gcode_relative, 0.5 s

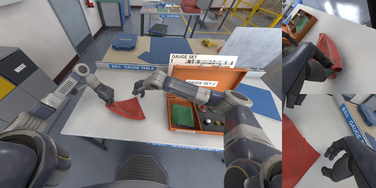R 498 48 98, -1 0 -100, 76 65 -1, 23, tips 15 28 124, 23 66 125, 6 66 125, -10 40 66, -22 39 60. L 427 240 78, 0 0 -100, 31 95 0, 0, tips 13 -41 124, 20 -53 126, 6 -47 124, -10 -43 56, -22 -42 51. Base. Head 5 52. Camera 109 8 606, 61 5 -79, 9 -100 0

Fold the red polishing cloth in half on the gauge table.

T1 G91 G1 X8.3 Y32.6 Z-64.1 A-0.1 B-0.1 C-8.4 S23.5
T2 G91 G1 X0.0 Y0.3 Z-0.1
